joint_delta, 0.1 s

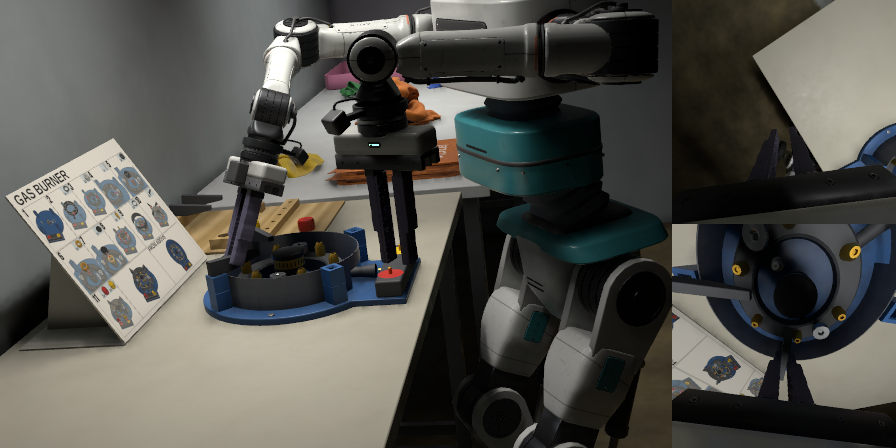R joints 96 16 -107 85 -106 60 -119, 593 -16 91, 43 12 -90, -26 96 0, 11. L joints 110 69 -103 96 -82 95 -116, 451 408 178, 0 0 -100, 61 -79 0, 21. Torso joints 345. Base. Camera 867 1586 587, -26 -92 -28, -94 31 -14

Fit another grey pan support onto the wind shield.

R500494500491507505493510 L500500500499500500500500 B500500500
